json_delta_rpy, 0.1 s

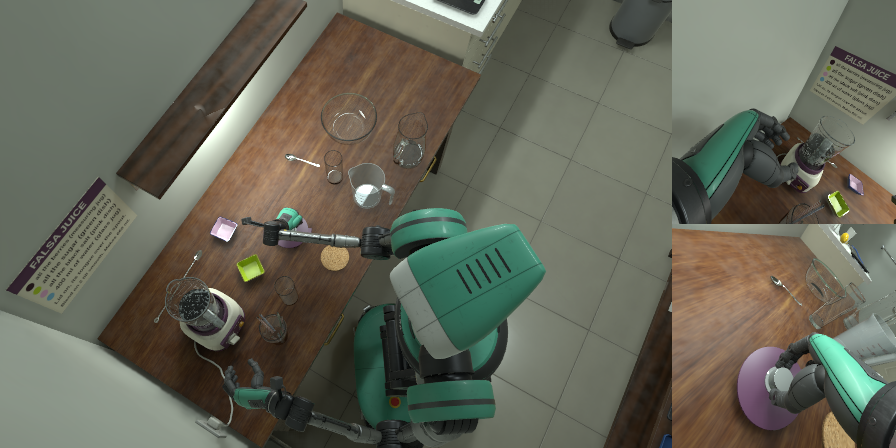R 434 -442 40, 0 1 -100, -42 -91 -1, 34, tips 15 17 124, 24 63 126, 7 70 125, -10 40 66, -22 39 60. L 527 78 374, 29 -79 -54, -94 -34 -1, 38, tips 15 -20 124, 21 -73 126, 4 -74 126, -13 -74 122, -28 -76 110. Base. Camera 237 266 1794, 1 -37 -93, -100 6 -4

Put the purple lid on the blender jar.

{"right": {"grip": 0.17, "thumb": {"thumb_x": 0.9, "thumb_y": 9.5, "thumb_z": -3.0}, "index": {"index_x": -0.9, "index_y": -4.4, "index_z": -2.0}, "middle": {"middle_x": 0.0, "middle_y": -4.1, "middle_z": -2.0}, "ring": {"ring_x": 0.1, "ring_y": -0.1, "ring_z": -2.3}, "little": {"little_x": 0.7, "little_y": 0.0, "little_z": -3.1}}}
